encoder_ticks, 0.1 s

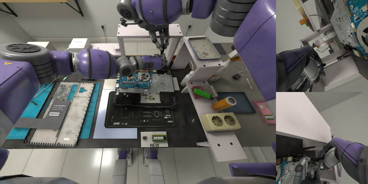R joints 127 6 -110 67 73 -114 90, 560 -118 200, -40 -41 -82, 69 -72 2, 5, tips 14 37 123, 24 55 124, 6 59 124, -10 43 56. L joints 102 25 -108 91 -100 -20 90, 565 -128 143, 84 -53 -13, 52 85 -6, 0, tips 17 -38 106, 19 -56 109, 7 -45 62, -10 -43 56. Torso joints 381. Base. Head 0 63. Camera 163 1 500, 46 0 -89, 0 -100 0
3494,2113,797,2810,2875,747,3068,5,14,37,123,24,55,124,6,59,124,-10,43,56,3208,2334,824,3078,910,1819,3070,0,17,-38,106,19,-56,109,7,-45,62,-10,-43,56,381,0,0,2048,2047,2764

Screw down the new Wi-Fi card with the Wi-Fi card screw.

3486,2072,766,2703,2934,738,3088,0,21,60,113,23,53,123,6,45,117,-10,43,56,3299,2288,687,2993,689,1694,3368,0,22,-65,84,26,-27,84,7,-45,62,-10,-43,56,381,0,0,2048,2047,2763
